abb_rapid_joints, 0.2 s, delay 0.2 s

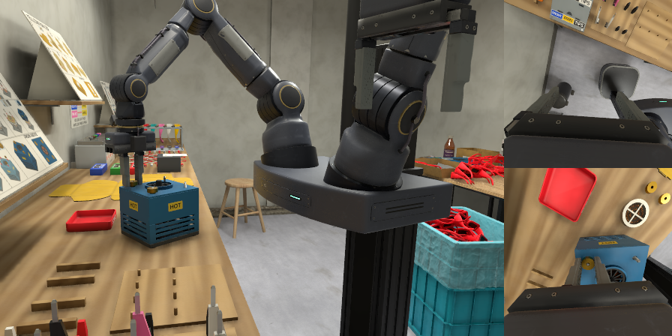R joints 2 40 4 98 -32 47 95, 486 -202 141, 0 0 -100, -94 -33 0, 23. L joints 4 -6 -25 102 -21 74 -24, 299 439 343, 0 0 -100, 0 -100 0, 110. Torso joints 583. Base. Camera 654 744 337, -46 -87 -17, -88 47 2
T_ROB_R: MoveAbsJ [1.8,39.6,4.3,98.4,-31.8,47.3,95.2], vmax, fine, tool0;
T_ROB_R: g_MoveTo 23.1;
T_ROB_L: MoveAbsJ [3.7,-6.2,-24.6,102.2,-20.9,74.5,-24.3], vmax, fine, tool0;
T_ROB_L: g_MoveTo 110.0;
Set_torso [582.8];
Set_base [0.0,0.0,0.0];

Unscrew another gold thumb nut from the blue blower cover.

T_ROB_R: MoveAbsJ [9.9,40.6,15.7,98.3,-40.4,50.9,52.2], vmax, fine, tool0;
T_ROB_R: g_MoveTo 10.2;
T_ROB_L: MoveAbsJ [3.7,-6.2,-24.6,102.3,-20.9,74.4,-24.4], vmax, fine, tool0;
